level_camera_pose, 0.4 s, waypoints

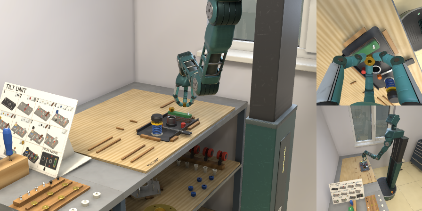R 125 740 2186, -2 100 4, -12 4 -99, 18, tips 0 -16 151, 15 9 152, -16 9 151. Base. Camera 1629, 0 33 95, 100 0 0
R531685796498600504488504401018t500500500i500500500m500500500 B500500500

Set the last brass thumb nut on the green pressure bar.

R532687796499600504487504401014t501523486i464484471m534489477
